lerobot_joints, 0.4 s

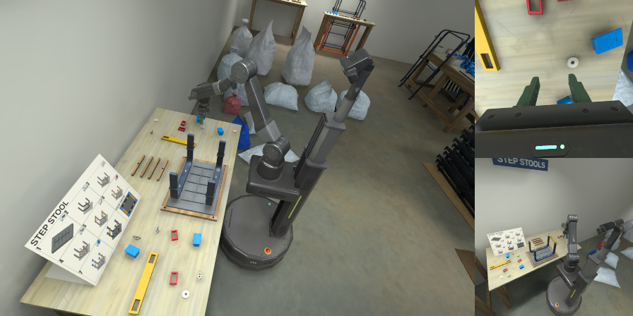R joints 26 47 76 0 57 -26, 530 -298 99, -1 1 -100, 0 -100 -1, 50. Torso joints 410. Base. Camera 282 1011 1047, -2 -73 -68, -98 -13 16
{"j1.pos": 25.8, "j2.pos": 46.7, "j3.pos": 76.4, "j4.pos": 0.3, "j5.pos": 57.3, "j6.pos": -25.8, "grip.pos": 45, "t1.pos": 409.8, "forward.pos": 0.0, "left.pos": 0.0, "turn_left.pos": 0.0}

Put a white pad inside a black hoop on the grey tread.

{"j1.pos": 29.5, "j2.pos": 51.6, "j3.pos": 72.2, "j4.pos": 0.0, "j5.pos": 56.4, "j6.pos": -29.4, "grip.pos": 45, "t1.pos": 409.9, "forward.pos": 0.1, "left.pos": 0.0, "turn_left.pos": 0.0}
